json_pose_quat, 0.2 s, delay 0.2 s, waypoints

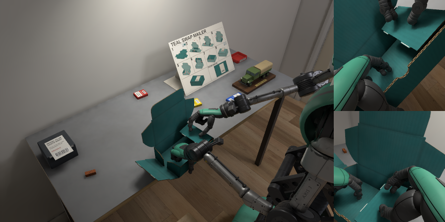R 467 92 88, 14 56 -82, 97 8 22, 32, tips 17 26 124, 24 73 125, 6 74 126, -9 40 66, -21 39 59. L 449 215 16, 3 0 -100, -92 40 -3, 79, tips 15 1 124, 24 -93 126, 7 -93 125, -9 -40 66, -21 -39 60. Base. Camera 85 839 919, 44 -61 -65, -81 -59 0
{"right": {"position": [0.467, 0.092, 0.088], "rotation": [0.138, -0.623, -0.721, -0.270], "gripper": 0.032, "thumb": [0.017, 0.026, 0.124], "index": [0.024, 0.073, 0.125], "middle": [0.006, 0.074, 0.126], "ring": [-0.009, 0.040, 0.066], "little": [-0.021, 0.039, 0.059]}, "left": {"position": [0.449, 0.215, 0.016], "rotation": [0.013, -0.547, 0.837, -0.006], "gripper": 0.079, "thumb": [0.015, 0.001, 0.124], "index": [0.024, -0.093, 0.126], "middle": [0.007, -0.093, 0.125], "ring": [-0.009, -0.040, 0.066], "little": [-0.021, -0.039, 0.060]}, "base": [0.000, 0.000, 0.000]}

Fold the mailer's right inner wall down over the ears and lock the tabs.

{"right": {"position": [0.467, 0.099, 0.082], "rotation": [0.142, -0.552, -0.808, -0.152], "gripper": 0.038, "thumb": [0.014, 0.020, 0.125], "index": [0.024, 0.072, 0.125], "middle": [0.006, 0.071, 0.126]}, "left": {"position": [0.445, 0.218, 0.002], "rotation": [-0.005, -0.547, 0.837, 0.013], "gripper": 0.080, "thumb": [0.015, 0.000, 0.124], "index": [0.024, -0.092, 0.126], "middle": [0.006, -0.100, 0.128], "ring": [-0.009, -0.040, 0.065], "little": [-0.021, -0.039, 0.058]}}
